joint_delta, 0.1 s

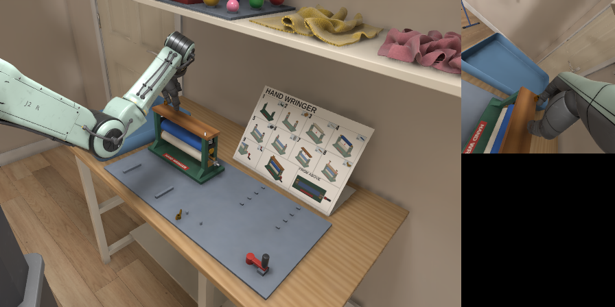R joints 51 38 82 28 -93 -60, 583 -458 213, 4 -19 -98, 97 24 0, 24, tips 19 27 149, 19 88 150, 8 52 90, -13 48 79. Torso joints 727. Base. Camera -455 -267 713, 77 -32 -56, -34 -94 6

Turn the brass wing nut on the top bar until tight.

R487481533490495538497t500500500i501493498m500500500r500500500 B500500500
